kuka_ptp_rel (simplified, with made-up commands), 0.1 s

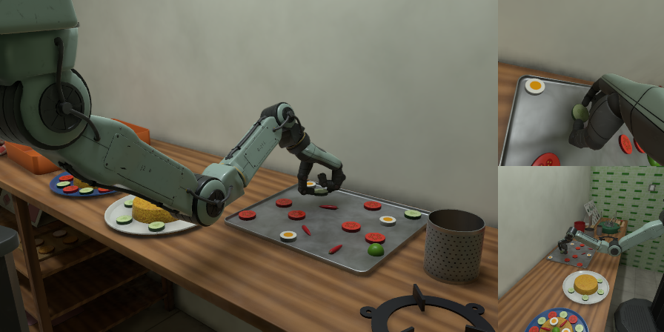R joints 5 45 67 -25 -84 40, 820 -134 28, 1 0 -100, 66 -75 1, 20, tips 23 29 129, 23 83 131, 8 53 84, -13 49 75. Torso joints 523. Base. Camera -354 -586 547, 82 47 -33, 49 -87 -4

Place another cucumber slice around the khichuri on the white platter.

PTP_REL {A1 -1.28, A2 -2.61, A3 5.32, A4 0.19, A5 -2.32, A6 -1.56}
GRIP(17.7)
